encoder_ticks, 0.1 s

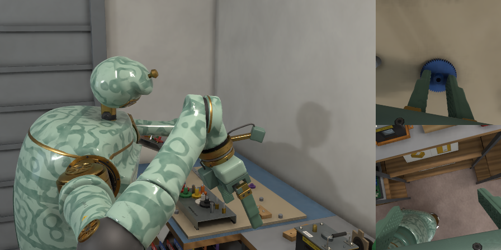R joints 112 75 -62 131 146 -122 81, 399 -293 316, 39 14 -91, 34 -94 0, 110. L joints 122 117 -117 106 111 -103 29, 262 601 35, 0 0 -100, 9 -100 0, 23. Torso joints 269. Base. Camera 292 -1085 680, 0 97 -24, 100 0 0
3327,2900,1345,3536,3708,661,2970,110,3433,3374,718,3252,3311,879,2380,23,269,0,0,2048

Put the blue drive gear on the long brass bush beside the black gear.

3327,2900,1345,3536,3708,661,2970,110,3434,3374,710,3250,3303,891,2375,23,269,0,0,2048
